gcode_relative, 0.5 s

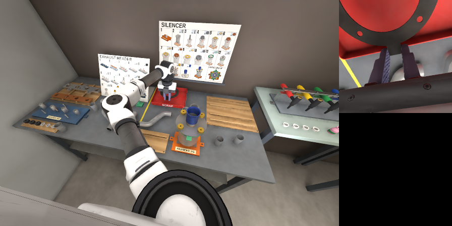R 840 151 72, -1 0 -100, 1 -100 0, 21. Base. Head 11 49. Camera 247 15 610, 65 13 -75, 20 -98 0

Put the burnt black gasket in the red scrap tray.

G91 G1 X10.1 Y0.2 Z-45.8 A0.0 B0.0 C0.0 S0.0
